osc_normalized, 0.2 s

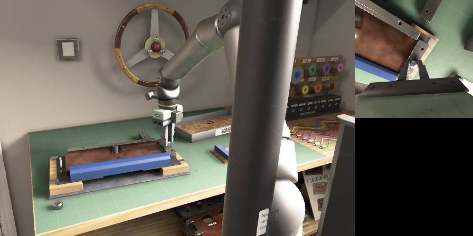R 570 -44 925, 0 0 -100, 48 -88 0, 22. Base. Camera -287 352 1333, 84 -43 -32, -44 -90 2

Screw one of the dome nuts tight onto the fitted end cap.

[-0.002, 0.002, -0.001, -0.005, -0.006, -0.707, 1.00, 0.000, 0.000, 0.000]
